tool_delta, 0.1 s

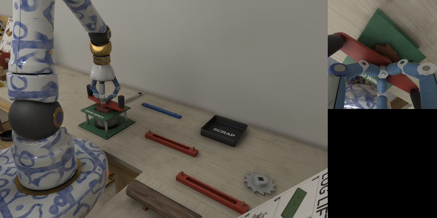R -213 410 859, 0 100 0, 90 0 -43, 15, tips 0 -14 131, 15 8 133, -15 8 133. Base. Camera 517, 1 46 89, 100 -3 0

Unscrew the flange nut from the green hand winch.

R501499499500500443485t500508495i485491488m516492488 B500500500
